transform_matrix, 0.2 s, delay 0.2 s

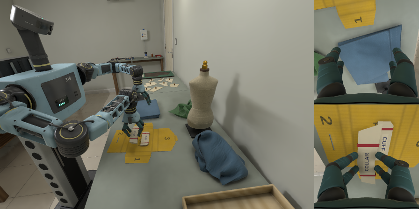R 416 47 77, 0 0 -100, 99 16 0, 36, tips 19 -26 131, 19 27 131, -19 26 131, -19 -26 131. L 382 316 132, 0 0 -100, -100 0 0, 112, tips 19 66 131, 19 -66 131, -19 -66 131, -19 66 131. Base. Camera 676 -552 564, -18 87 -45, 98 17 -6
right matrix: -0.162 0.987 0.000 0.416 0.987 0.162 -0.003 0.047 -0.003 -0.001 -1.000 0.077; gripper: 0.036; thumb: 0.019 -0.026 0.131; index: 0.019 0.027 0.131; middle: -0.019 0.026 0.131; ring: -0.019 -0.026 0.131
left matrix: -0.002 -1.000 0.000 0.382 -1.000 0.002 0.000 0.316 0.000 0.000 -1.000 0.132; gripper: 0.112; thumb: 0.019 0.066 0.131; index: 0.019 -0.066 0.131; middle: -0.019 -0.066 0.131; ring: -0.019 0.066 0.131
base: 0.000 0.000 0.000

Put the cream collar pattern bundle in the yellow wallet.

right matrix: -0.147 0.989 -0.003 0.400 0.989 0.147 0.001 0.076 0.001 -0.003 -1.000 0.023; gripper: 0.022; thumb: 0.019 -0.018 0.128; index: 0.019 0.013 0.127; middle: -0.019 0.013 0.127; ring: -0.019 -0.013 0.127
left matrix: -0.003 -1.000 0.000 0.382 -1.000 0.003 -0.001 0.315 0.001 0.000 -1.000 0.131
